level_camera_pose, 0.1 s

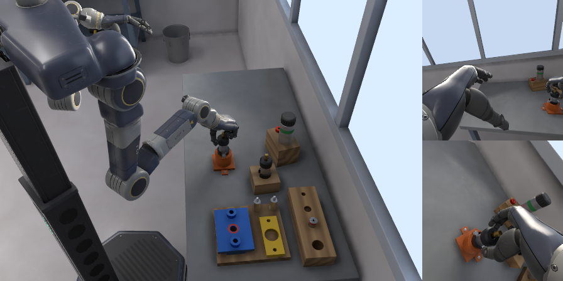R 12 953 962, 0 100 0, 80 0 60, 48, tips 15 15 125, 24 78 126, 6 78 126, -10 41 65, -21 40 59. L -294 704 1224, 57 76 -30, -79 43 -43, 96, tips 15 12 123, 21 -106 124, 4 -106 125, -13 -107 122, -28 -104 102. Base. Camera 1085, -2 71 71, 100 3 0
R503738490500600500580500560048t500500500i500500500m500500500r500500500l500500500 L427676556557576470421543457096t500500500i500500500m500500500r500500500l500500500 B500500500

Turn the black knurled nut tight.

R503739490500600500555500584048i500501500r500499501l501500500
